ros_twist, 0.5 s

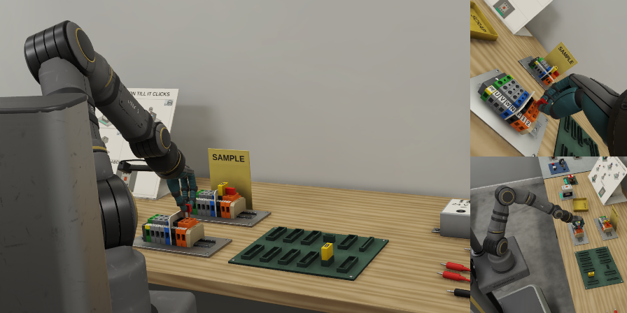R 570 40 90, 14 -3 -99, 97 -20 14, 3, tips 13 32 104, 19 48 105, 6 47 105. Base. Camera -842 -444 555, 94 25 -24, 24 -97 -7

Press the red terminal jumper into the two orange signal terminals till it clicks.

twist: {linear: {x: -0.005, y: -0.001, z: -0.018}, angular: {x: 0.06, y: 0.02, z: 0.06}}
gripper: {position: 0.000}
thumb: {thumb_x: 0.000, thumb_y: 0.000, thumb_z: 0.000}
index: {index_x: 0.000, index_y: 0.000, index_z: 0.000}
middle: {middle_x: 0.000, middle_y: 0.000, middle_z: 0.000}
cmd_vel: {linear: {x: 0.000, y: 0.000}, angular: {z: 0.000}}
